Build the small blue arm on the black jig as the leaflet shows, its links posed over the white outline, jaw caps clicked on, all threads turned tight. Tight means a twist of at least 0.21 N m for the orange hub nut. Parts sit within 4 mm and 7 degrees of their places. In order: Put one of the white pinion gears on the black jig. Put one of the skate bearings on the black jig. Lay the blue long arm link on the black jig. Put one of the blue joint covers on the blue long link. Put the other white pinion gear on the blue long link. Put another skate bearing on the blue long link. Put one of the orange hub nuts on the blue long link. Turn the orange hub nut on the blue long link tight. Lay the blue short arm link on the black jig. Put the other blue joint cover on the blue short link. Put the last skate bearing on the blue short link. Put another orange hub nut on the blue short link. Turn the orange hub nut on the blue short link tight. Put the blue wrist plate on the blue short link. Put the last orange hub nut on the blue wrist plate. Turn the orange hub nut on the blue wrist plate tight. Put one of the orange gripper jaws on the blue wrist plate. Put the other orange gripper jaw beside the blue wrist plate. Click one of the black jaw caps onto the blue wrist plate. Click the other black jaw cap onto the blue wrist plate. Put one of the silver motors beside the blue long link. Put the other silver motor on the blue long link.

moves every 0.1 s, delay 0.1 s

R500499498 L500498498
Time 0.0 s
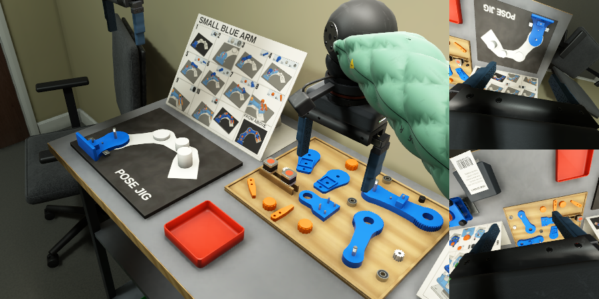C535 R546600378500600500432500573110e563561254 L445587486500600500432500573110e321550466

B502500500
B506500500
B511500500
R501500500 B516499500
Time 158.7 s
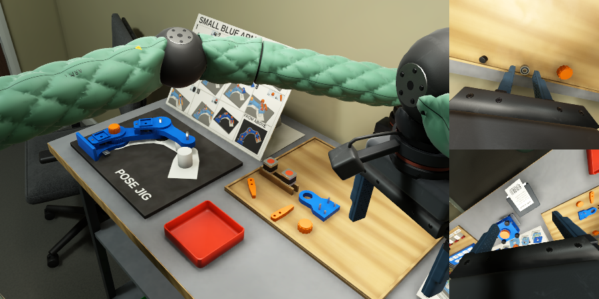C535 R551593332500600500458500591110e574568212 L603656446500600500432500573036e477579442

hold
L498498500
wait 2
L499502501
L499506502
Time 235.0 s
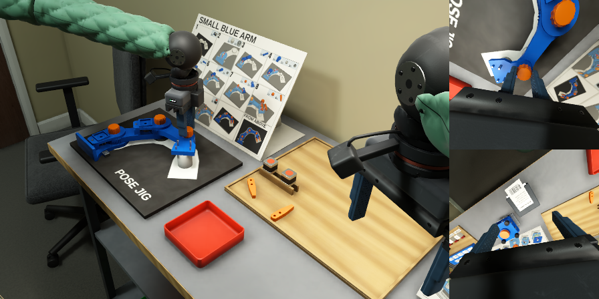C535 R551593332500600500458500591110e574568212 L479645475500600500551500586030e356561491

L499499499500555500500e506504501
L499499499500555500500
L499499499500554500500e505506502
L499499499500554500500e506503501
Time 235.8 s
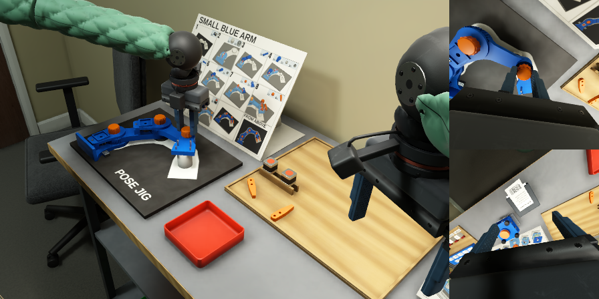C535 R551593332500600500458500591110e574568212 L479645475500600500587500451030e356564491

L499499499500548500500
L499499499500541500500
L499499499500530500500e506502501
L498499499500520500510
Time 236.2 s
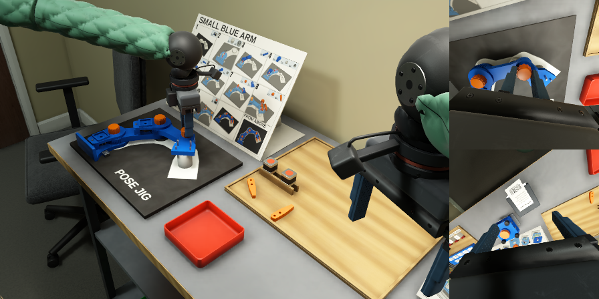C535 R551593332500600500458500591110e574568212 L479645475500600500526500403030e356566491

L498499499500510500500
hold
L499499499
L499499500500498500500
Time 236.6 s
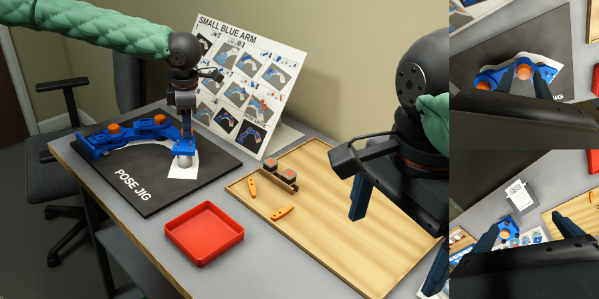C535 R551593332500600500458500591110e574568212 L479645474500600500513500401040e356566491

L499499500500488500500
L499498500500476500500
L499498500500462500500e507497500
L499499499500451500500
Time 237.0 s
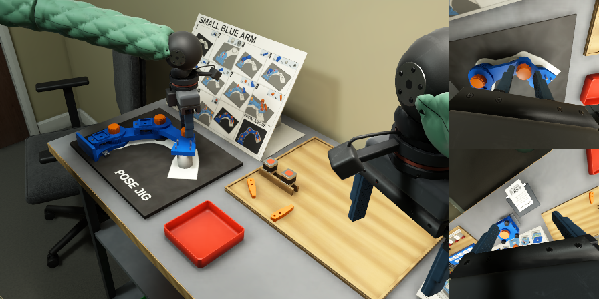C535 R551593332500600500458500591110e574568212 L479645474500600500538500408040e356566491

L499498499500446500500e507497500
L498499500500446500500
L499499500500445500500e507496500
L499499500500446500500
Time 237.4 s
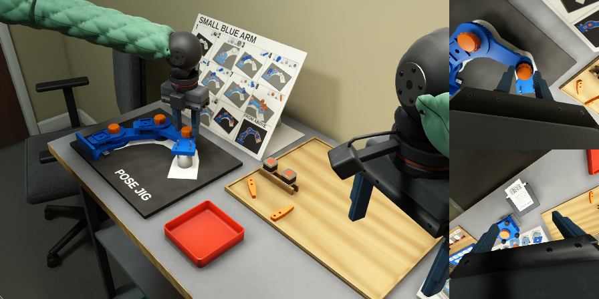C535 R551593332500600500458500591110e574568212 L479645474500600500593500464040e356564491

L499498500501445500500
L498499499500445500500e507497500
L499498499500445500500
L499498500500446500500e507497500
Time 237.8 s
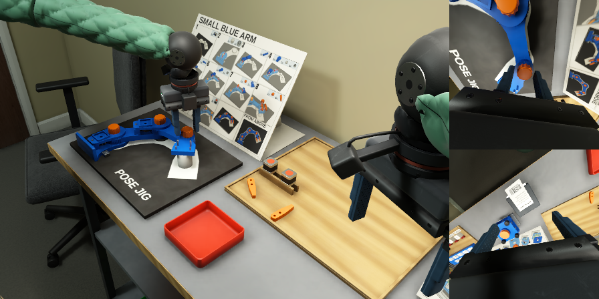C535 R551593332500600500458500591110e574568212 L479645474500600500589500546040e356562491

L499499500500446500500
L499499500500445500500e507497500
L499499500500445500500
L499498500500444500500e507496500
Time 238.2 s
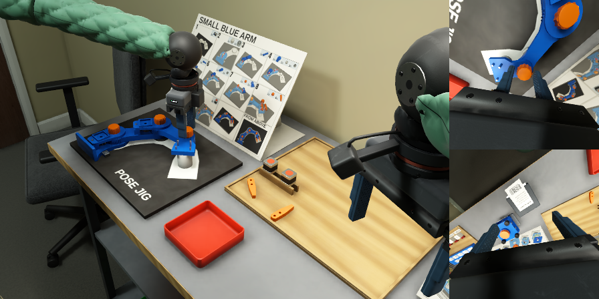C535 R551593332500600500458500591110e574568212 L479645474500600500527500596040e356561490

L498499499500445500500
L499499499500446500500e507496500
L499499500500446500500
L499498500500446500500e508494499
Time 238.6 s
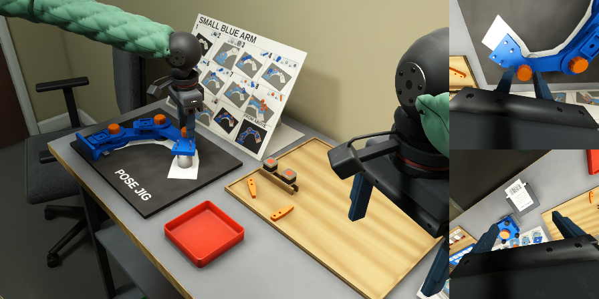C535 R551593332500600500458500591110e574568212 L479645474500600500446500584040e357559490

L499499499500446500500
L499498499500446500500
L499499500500445500500e507496500
L499499500500447500500
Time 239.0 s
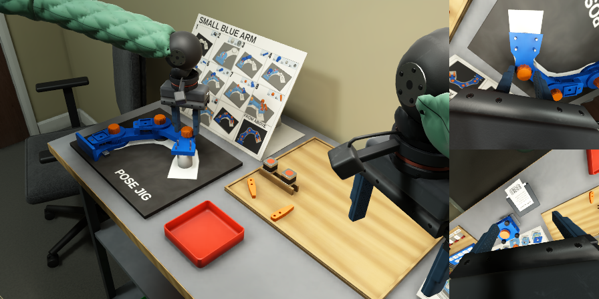C535 R551593332500600500458500591110e574568212 L479645474500600500401500516040e357557490

L499498500500453500500e506496500
L498499500500459500500
L499499499500470500500
L499499499500481500460e507498500
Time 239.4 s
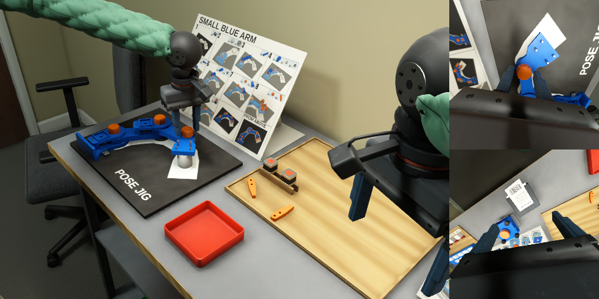C535 R551593332500600500458500591110e574568212 L479645474500600500413500451040e358554489

L499499500500490500500
L499498500500496500500
hold
hold
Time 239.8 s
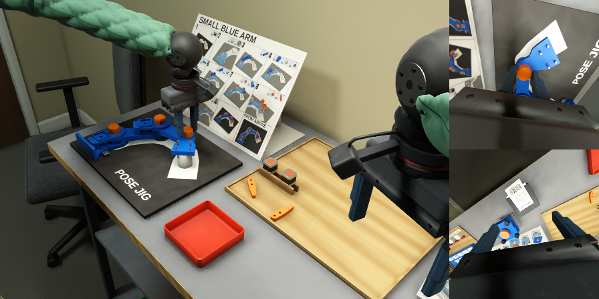C535 R551593332500600500458500591110e574568212 L479645474500600499421499439031e358554489

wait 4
L498498499
hold
hold
L498498499500512500500
L498498499500527500500e506502501
L498498499500541500500
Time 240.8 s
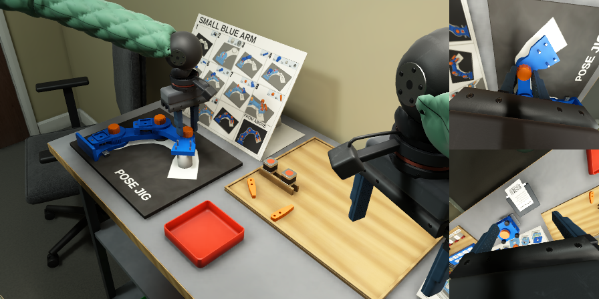C535 R551593332500600500458500591110e574568211 L479645474500600500417500445031e358554489

L498498499500550500500
L498498499500555500500e505506502
L498498499500556500500
L498498499500555500500e504506502
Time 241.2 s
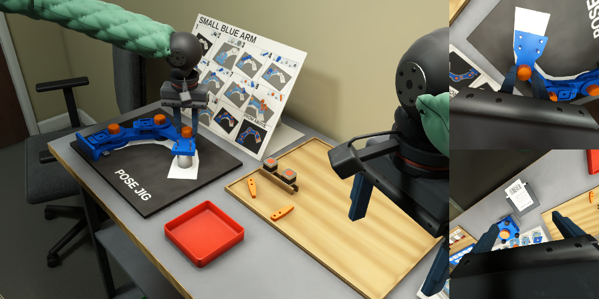C535 R551593332500600500458500591110e574568211 L479645474500600500403499523031e358556489

L498498499499555500500
L498498499499556500500e505506502
L499498499500556500500
L499498499500555500500e505506502
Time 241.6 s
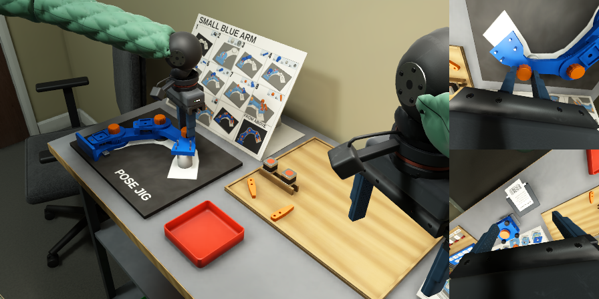C535 R551593332500600500458500591110e574568211 L479645474500600500452500588031e357558490

L499498499499554500500
L499498499499556500500e506504501
L499498499499556500500
L499498499499556500500e505506502
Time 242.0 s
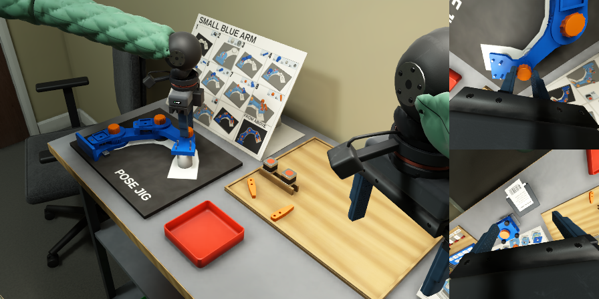C535 R551593332500600500458500591110e574568211 L479645474500600500533500594031e356560490

L498498499499554500500
L498498499500555500500e505504501
L498498499500556501500
L499498499500554501500e506505502
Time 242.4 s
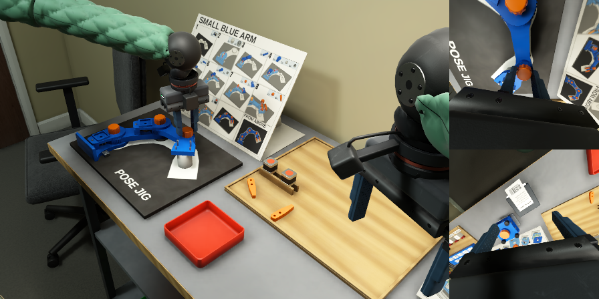C535 R551593332500600500458500591110e574568211 L479645475500600500588499547031e356562491

L499498498499555500500
L498498499499554501500e507503501
L498498499500555501500
L498498499500556500500e506504501
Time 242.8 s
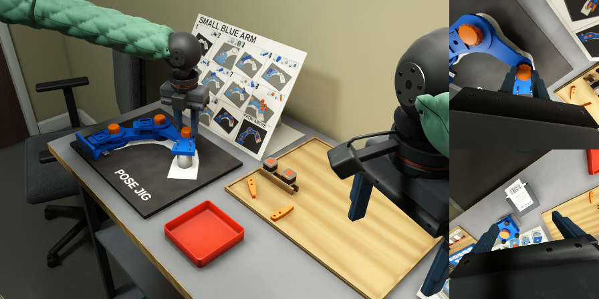C535 R551593332500600500458500591110e574568211 L479645475500600500590500457031e356564491

L498498499500554501500
L498498499500548501500
L498498499500540500500e506503501
L498498499500528500500
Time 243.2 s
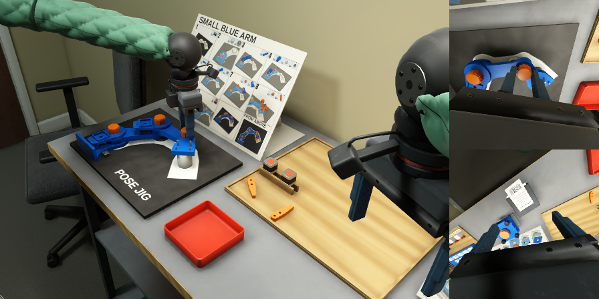C535 R551593332500600500458500591110e574568211 L479645474500600500536500407031e355566491

L498498499500517501510
L498498499500509501509
hold
hold
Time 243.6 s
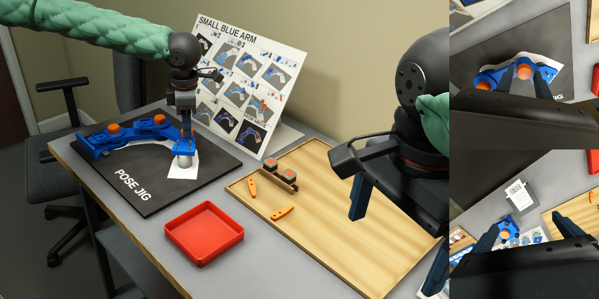C535 R551593332500600500458500591110e574568211 L479645474500600500513500401040e355566491

L499499500500498500500
L499499500500487500500
L499499500500474500500e506500501
L499499499500460500500
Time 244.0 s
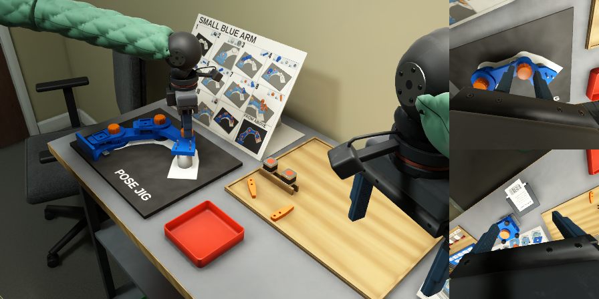C535 R551593332500600500458500591110e574568212 L479645474500600500527500404040e355566491

L499498499500451500500e506496500
L499499500500447500500
L499498500501445500500e506497500
L499499500500444500500
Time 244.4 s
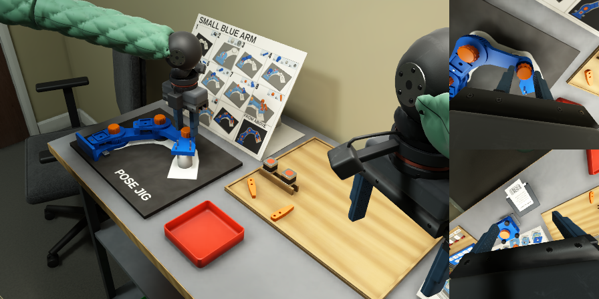C535 R551593332500600500458500591110e574568212 L479645474500600500585500448040e356565491

L499498500500446500500e507496500
L499499500500445500500
L499498499500446500500e507497500
L498500499500446500500
